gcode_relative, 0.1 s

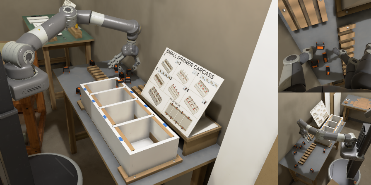R 695 -119 128, -10 6 -99, -82 57 12, 53, tips 0 -39 175, 30 125 157, 0 37 178, -30 123 158. Base. Camera -378 -1221 835, 64 58 -50, 69 -72 5

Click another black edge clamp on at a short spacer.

G91 G1 X7.3 Y4.7 Z-8.4 A0.0 B0.1 C-0.6 S53.2
